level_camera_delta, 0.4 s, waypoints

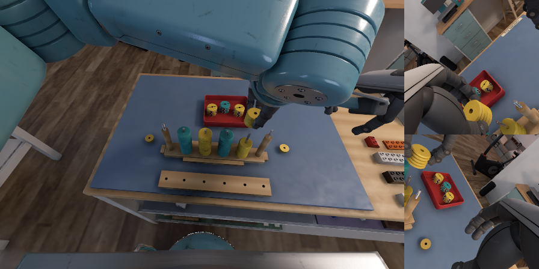R 305 272 226, 0 100 1, -43 0 90, 47, tips 15 16 124, 24 78 125, 7 78 125. L 116 272 233, 0 100 0, -8 0 -100, 28, tips 14 -26 124, 23 -68 125, 6 -69 125. Base. Head 0 56. Camera 472, 0 83 56, 100 0 0

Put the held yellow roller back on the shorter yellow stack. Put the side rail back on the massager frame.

R500500500500500500501t500499500i500500500m500500500 L504527498500500500485t503482495i499511497m500508497 B500500500 E500500
